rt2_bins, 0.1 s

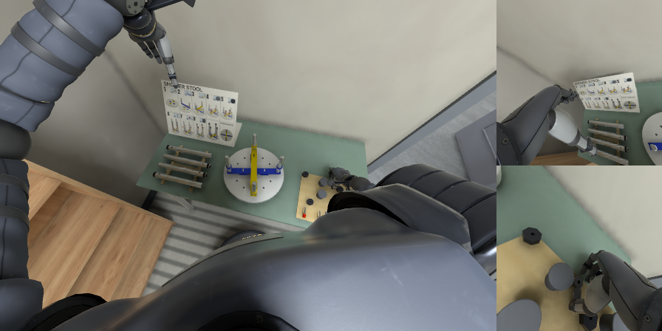R 283 -544 10, 0 0 -100, 92 -40 0, 18, tips 17 24 106, 17 70 108, 6 44 74, -10 40 66, -21 39 60. L 603 24 539, 0 0 -100, -100 0 0, 96, tips 15 12 123, 21 -106 124, 4 -106 125, -13 -107 122, -28 -104 102. Base. Head -20 62. Camera 111 -23 820, 44 -16 -88, -34 -94 0

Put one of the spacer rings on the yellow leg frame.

0 128 128 127 128 128 128 206 128 128 128 128 128 128 128 128 128 128 128 128 128 128 128 128 128 128 128 128 128 0 128 128 128 128 128 128 128 128 128 128 128 128 128 128 128 128 128 128 128 128
